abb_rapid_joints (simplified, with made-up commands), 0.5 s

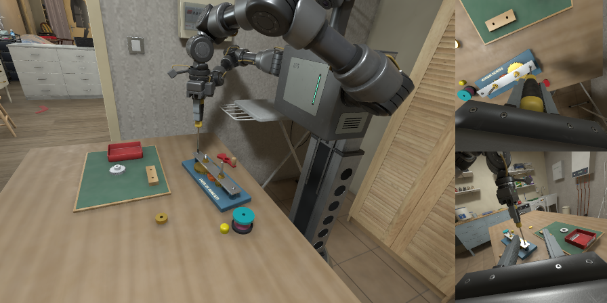R joints 93 77 -123 126 18 17 -108, 478 -237 215, 45 89 -5, 89 -45 0, 46. L joints 119 -6 -110 83 -71 32 150, 513 -25 202, 0 0 -100, -48 -88 0, 29. Torso joints 706. Base. Camera 673 699 462, -32 -82 -47, -94 32 8
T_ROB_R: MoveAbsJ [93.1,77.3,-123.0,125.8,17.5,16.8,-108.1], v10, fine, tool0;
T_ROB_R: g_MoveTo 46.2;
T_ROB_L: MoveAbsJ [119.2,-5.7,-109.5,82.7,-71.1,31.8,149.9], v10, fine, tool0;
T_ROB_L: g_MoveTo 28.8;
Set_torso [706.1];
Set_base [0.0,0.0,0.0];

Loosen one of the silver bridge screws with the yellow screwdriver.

T_ROB_R: MoveAbsJ [93.0,77.2,-123.0,125.9,17.5,16.7,-108.2], v10, fine, tool0;
T_ROB_L: MoveAbsJ [124.5,-6.9,-117.6,85.7,-60.4,36.6,99.1], v80, fine, tool0;
T_ROB_L: g_MoveTo 0.5;
